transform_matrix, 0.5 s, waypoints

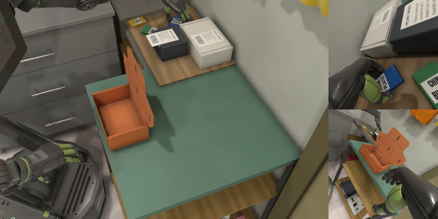R 324 -245 901, 10 19 -98, 48 85 21, 70, tips 15 4 125, 21 89 126, 4 89 125, -13 90 122, -27 91 109. L 540 601 785, 5 13 -99, -95 32 -1, 49, tips 16 -14 124, 21 -78 125, 3 -78 125, -13 -77 122, -27 -74 109. Base. Camera 699 -680 1728, -11 63 -77, 99 16 -1
right matrix: -0.874 0.476 0.097 0.324 0.486 0.854 0.186 -0.245 0.005 0.210 -0.978 0.901; gripper: 0.070; thumb: 0.015 0.004 0.125; index: 0.021 0.089 0.126; middle: 0.004 0.089 0.125; ring: -0.013 0.090 0.122; little: -0.027 0.091 0.109
left matrix: -0.312 -0.949 0.047 0.540 -0.941 0.315 0.125 0.601 -0.134 -0.005 -0.991 0.785; gripper: 0.049; thumb: 0.016 -0.014 0.124; index: 0.021 -0.078 0.125; middle: 0.003 -0.078 0.125; ring: -0.013 -0.077 0.122; little: -0.027 -0.074 0.109
base: 0.000 0.000 0.000

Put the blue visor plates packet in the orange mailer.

right matrix: -0.874 0.475 0.099 0.324 0.485 0.855 0.181 -0.245 0.001 0.206 -0.978 0.901; gripper: 0.069; thumb: 0.015 0.005 0.125; index: 0.021 0.090 0.126; ring: -0.013 0.089 0.121
left matrix: -0.312 -0.949 0.044 0.539 -0.941 0.315 0.126 0.600 -0.133 -0.002 -0.991 0.867; gripper: 0.035; thumb: 0.016 -0.027 0.122; index: 0.021 -0.069 0.124; middle: 0.004 -0.072 0.124; ring: -0.012 -0.075 0.122; little: -0.027 -0.073 0.109
